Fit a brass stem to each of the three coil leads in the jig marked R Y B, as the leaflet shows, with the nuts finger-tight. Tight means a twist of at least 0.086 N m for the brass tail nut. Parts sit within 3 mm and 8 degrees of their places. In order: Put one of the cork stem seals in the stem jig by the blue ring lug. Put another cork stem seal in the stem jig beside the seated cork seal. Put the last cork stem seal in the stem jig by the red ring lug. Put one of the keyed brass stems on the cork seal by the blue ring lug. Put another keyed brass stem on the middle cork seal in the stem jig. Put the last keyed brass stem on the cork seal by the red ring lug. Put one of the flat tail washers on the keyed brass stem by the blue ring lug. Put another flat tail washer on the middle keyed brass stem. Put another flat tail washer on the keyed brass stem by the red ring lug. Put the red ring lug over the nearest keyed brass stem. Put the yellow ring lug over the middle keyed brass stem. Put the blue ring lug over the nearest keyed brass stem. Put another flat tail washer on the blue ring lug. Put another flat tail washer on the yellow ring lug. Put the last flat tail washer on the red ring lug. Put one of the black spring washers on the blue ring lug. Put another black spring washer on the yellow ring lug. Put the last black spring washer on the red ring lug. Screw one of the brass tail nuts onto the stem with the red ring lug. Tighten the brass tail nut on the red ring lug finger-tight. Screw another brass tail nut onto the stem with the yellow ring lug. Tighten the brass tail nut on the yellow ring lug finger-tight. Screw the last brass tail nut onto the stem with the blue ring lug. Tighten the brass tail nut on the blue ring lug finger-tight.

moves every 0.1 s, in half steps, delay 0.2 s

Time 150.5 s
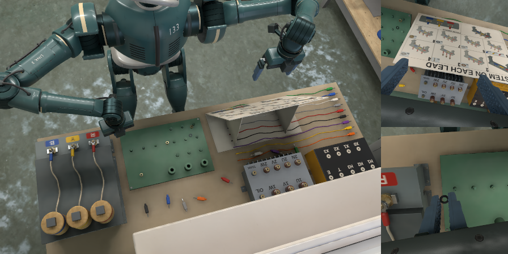C566 R457772350501600500590499543013e385698353 L588707386500600500596500527110e614684449

R400476466
R404480468
R408486467
R421498472
R442510480
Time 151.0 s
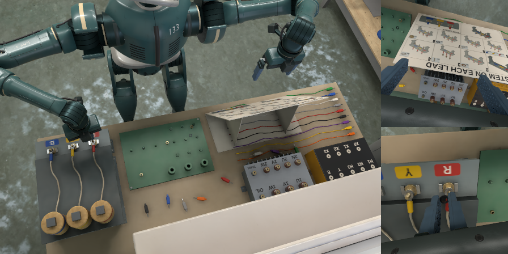C566 R428765341501600500590499543013e362704379 L588707386500600500596500527110e614684449

R465518488
R485524493
R496522498
hold
hold
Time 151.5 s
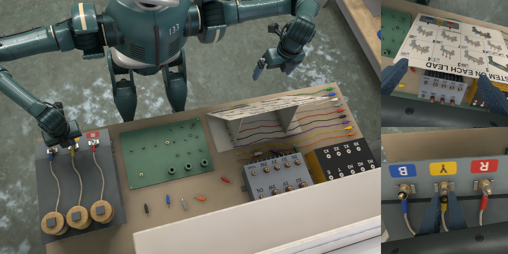C566 R417768337500600501590500543013e359706384 L588707386500600500596500527110e614684449

hold
R504502500
R504504500
R502508500
R502508500
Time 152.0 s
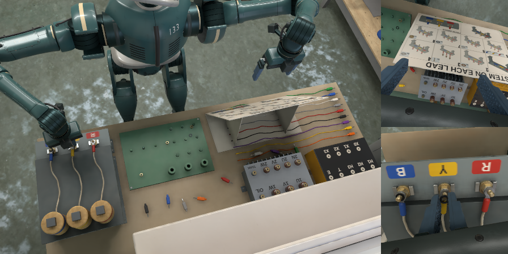C566 R418770337500600500590500543013e359707383 L588707386500600500596500527110e614684449

R500510500
R500512500
R500512500
R500510502
hold
